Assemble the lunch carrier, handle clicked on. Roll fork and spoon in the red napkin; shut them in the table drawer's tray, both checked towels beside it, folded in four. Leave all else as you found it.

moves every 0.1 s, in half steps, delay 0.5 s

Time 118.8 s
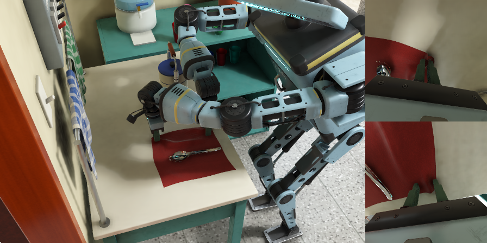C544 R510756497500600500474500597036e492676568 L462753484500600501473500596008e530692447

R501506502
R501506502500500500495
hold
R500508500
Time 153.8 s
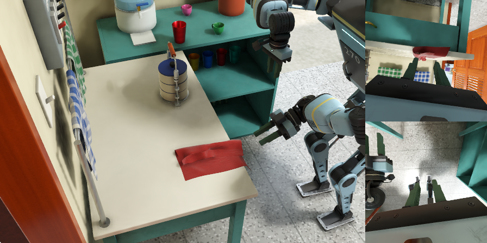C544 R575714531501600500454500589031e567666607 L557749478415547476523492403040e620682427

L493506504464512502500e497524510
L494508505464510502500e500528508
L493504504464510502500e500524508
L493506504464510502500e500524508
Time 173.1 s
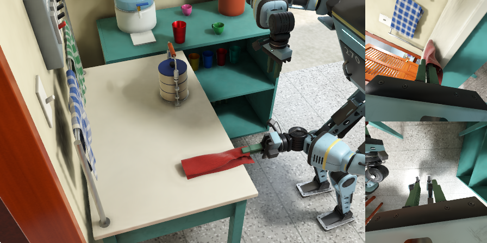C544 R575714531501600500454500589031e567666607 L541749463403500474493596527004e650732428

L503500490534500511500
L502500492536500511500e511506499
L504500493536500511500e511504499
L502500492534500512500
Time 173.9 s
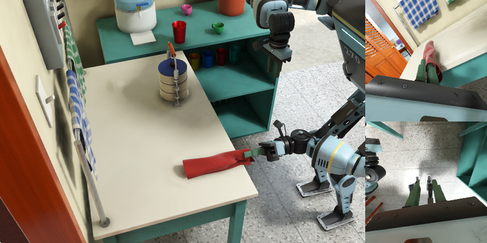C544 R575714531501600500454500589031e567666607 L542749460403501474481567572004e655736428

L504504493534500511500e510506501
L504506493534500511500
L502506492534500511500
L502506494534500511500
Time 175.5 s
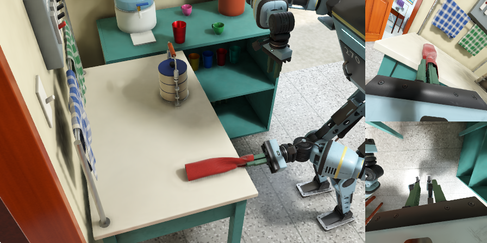C544 R575714531501600500454500589031e567666607 L543753454404500474476462589004e665744434

L501500498534500511500
L502502499534500511500
L502502499534500511500e507508511
L501502498534500511500
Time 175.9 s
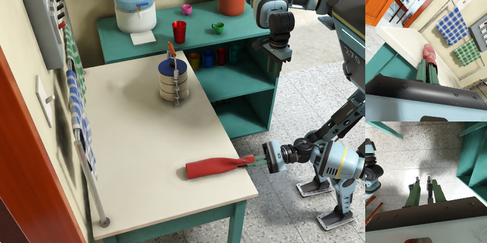C544 R575714531501600500454500589031e567666607 L544754453403500474480439576004e666746436

L501502498536500511500
L501502498536502511500e513518531
L501502498534500511500e514522544
L501504498534500511500e514522550
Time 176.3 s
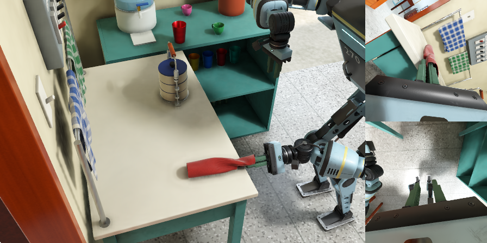C544 R575714531501600500454500589031e567666607 L544754453403500474484421560004e668749440

L501504498533500510500e511520552
L501502498529500509500e510518551
L500502500523500507500e507516546
L500502500517500505500
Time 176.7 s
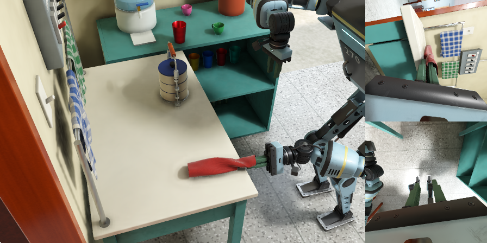C544 R575714531501600500454500589031e567666607 L544755452403500474492406533004e670751444

L500500500510500503500e502506520
Le503502511
hold
hold
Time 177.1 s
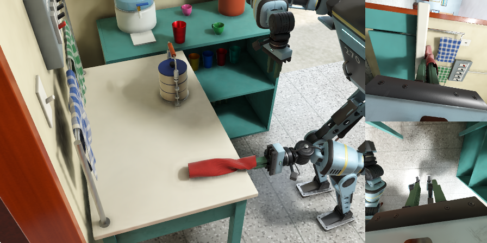C544 R575714531501600500454500589031e567666607 L544755452403500474497401511004e673756455

hold
L500500500
hold
hold
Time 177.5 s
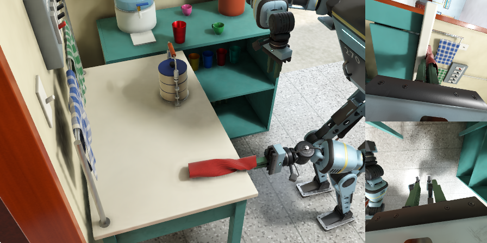C544 R575714531501600500454500589031e567666607 L544755452403499474500400500004e674757460

hold
hold
hold
hold
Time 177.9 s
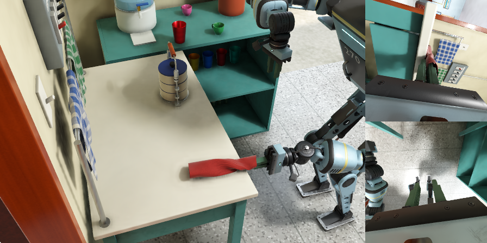C544 R575714531501600500454500589031e567666607 L544755452403500474500400500004e674757460

hold
hold
hold
hold
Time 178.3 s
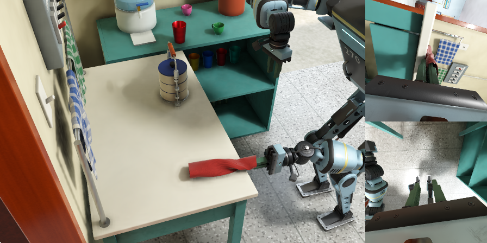C544 R575714531501600500454500589031e567666607 L544755452403499474500400501004e674757460

hold
hold
hold
hold
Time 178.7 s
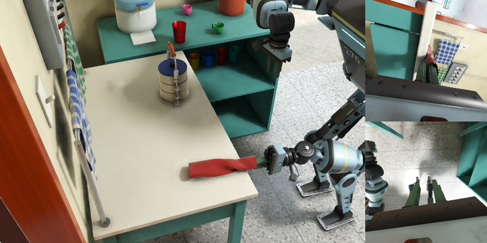C544 R575714531501600500454500589031e567666607 L544755452403500474500400500004e674757460

hold
hold
hold
hold
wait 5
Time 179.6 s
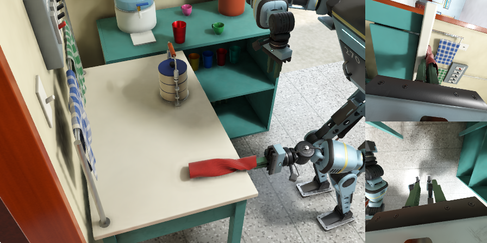C544 R575714531501600500454500589031e567666607 L544755452403499474500400501004e674757460

hold
hold
hold
hold
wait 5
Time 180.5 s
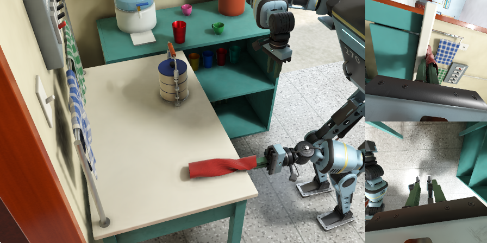C544 R575714531501600500454500589031e567666607 L544755452403499474500400501004e674757460

hold
hold
hold
hold
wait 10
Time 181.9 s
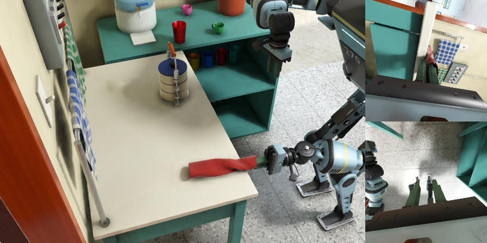C544 R575714531501600500454500589031e567666607 L544755452403499474500400501004e674757460

hold
hold
hold
hold
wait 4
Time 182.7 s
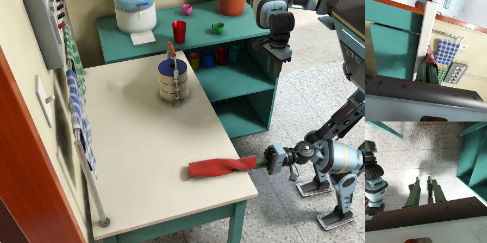C544 R575714531501600500454500589031e567666607 L544755452403500474500400501004e674757460

hold
hold
hold
hold
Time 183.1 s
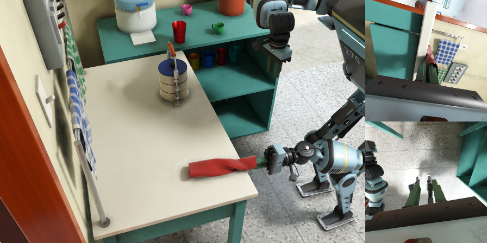C544 R575714531501600500454500589031e567666607 L544755452403499474500400501004e674757460

hold
hold
hold
hold
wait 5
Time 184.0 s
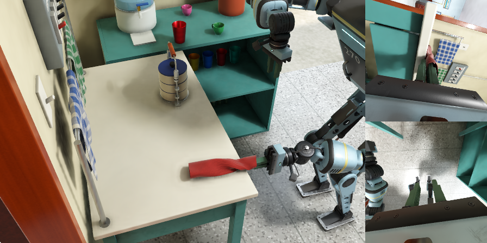C544 R575714531501600500454500589031e567666607 L544755452403500474500400501004e674757460

hold
hold
hold
hold
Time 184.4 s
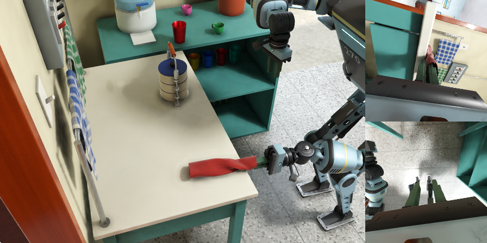C544 R575714531501600500454500589031e567666607 L544755452403499474500400501004e674757460

hold
hold
hold
L500500500500500500510e502502507
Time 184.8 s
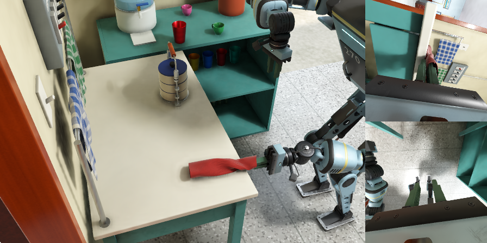C544 R575714531501600500454500589031e567666607 L544755452403499474500400501004e674757460

L500502500e502504513
Le501502511
hold
L504500501e504502507
L506502502e507504512
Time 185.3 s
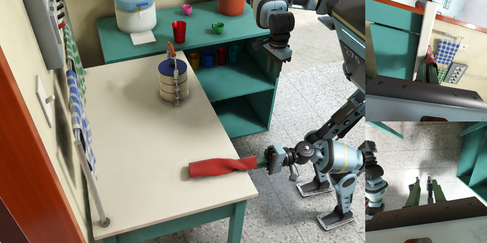C544 R575714531501600500454500589031e567666607 L544755452403499474500400501004e674757460

L510500503e510504514
L513500504e512504514
L515500505e516504515
L517500505e516504515
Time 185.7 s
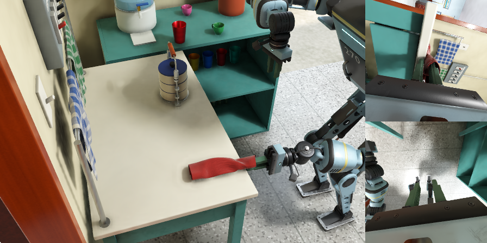C544 R575714531501600500454500589031e567666607 L544756452403499474500400501014e674757462

L519500506e518504516
L519500506e518504516
L519500506e520504517
L521500506e520504517
